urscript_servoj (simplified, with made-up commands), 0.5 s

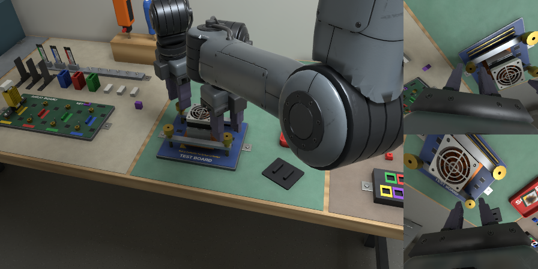R joints -18 3 -41 97 48 -78 123, 235 -67 87, 0 0 -100, 77 -64 0, 37. L joints 46 21 -96 85 -61 -39 -73, 320 70 87, 0 0 -100, -63 -77 0, 38. Torso joints 774. Base. Camera -335 -205 608, 70 24 -67, 28 -96 -6
right: servoj([-0.3120, 0.0611, -0.7223, 1.6972, 0.8344, -1.3539, 2.1519])
right: rq_move(153)
left: servoj([0.7970, 0.3621, -1.6762, 1.4828, -1.0650, -0.6735, -1.2760])
left: rq_move(151)
set_torso([0.774])
set_base([0.000, 0.000, 0.0000])

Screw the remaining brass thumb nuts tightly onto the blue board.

right: servoj([-0.1901, 0.0915, -0.6284, 1.6733, 0.3983, -1.4569, 1.6399])
left: servoj([0.5631, 0.4513, -1.4689, 1.6676, -1.1764, -0.9049, -0.3603])
set_base([0.000, 0.000, 0.0001])
